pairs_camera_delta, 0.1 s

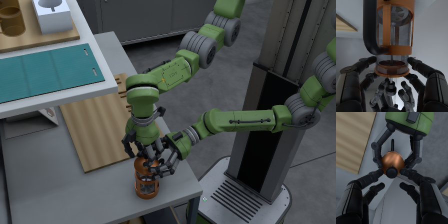R -74 127 1103, -4 72 69, 79 45 -42, 35, tips 18 -26 147, 18 25 147, -18 25 147, -18 -26 147. L -63 161 1157, -82 51 -25, 55 60 -58, 67, tips 18 41 147, 18 -42 147, -18 -33 146, -18 33 146. Base. Camera 1901, 4 -72 -69

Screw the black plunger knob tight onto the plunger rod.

R: position x=+8 y=+3 z=-3 rotation rx=+0.9 ry=-20.3 rz=-19.2 grip=-1 thumb thumb_x=+0 thumb_y=+0 thumb_z=+0 index index_x=+0 index_y=+0 index_z=+0 middle middle_x=+0 middle_y=+0 middle_z=+1 ring ring_x=+0 ring_y=+0 ring_z=+0 | L: position x=+0 y=+0 z=+0 grip=-15 thumb thumb_x=+0 thumb_y=-6 thumb_z=-1 index index_x=+0 index_y=+8 index_z=-1 middle middle_x=+0 middle_y=-1 middle_z=+0 ring ring_x=+0 ring_y=+1 ring_z=+0 | base forward=+0 left=+0 turn_left=+0.0
